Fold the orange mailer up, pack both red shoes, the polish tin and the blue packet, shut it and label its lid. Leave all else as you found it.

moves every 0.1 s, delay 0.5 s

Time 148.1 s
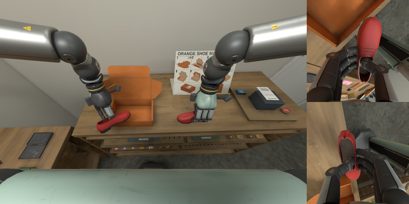C553 R552607304501597474500474403000t500488644i523504645m500503645r477505646e611505286 L451608305508596472570475434000t500507643i523491645m500493645r477495646e388509284 E500553

B500534499
B500528499
B500523499
B500518500
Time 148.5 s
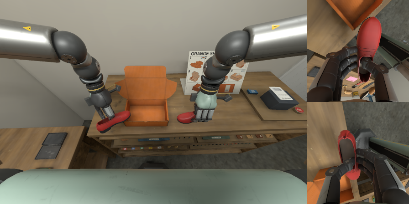C553 R552606304501597474500474403000t500488644i523504645m500503645r477505646e611505286 L451608305508596472570475434000t500507643i523491645m500493645r477495646e388509285 E500553

B500513500
B500508500
hold
hold
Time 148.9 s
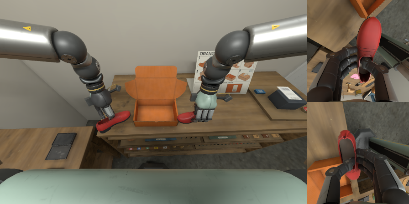C553 R552607304501597474500474403000t500488644i523504645m500503645r477505646e611505286 L451607305508596472570475434000t500507643i523491645m500493645r477495646e388509285 E500553

L523500507503508499500
L543501515505516497500
L551502518505519497500
L551502518506519497500
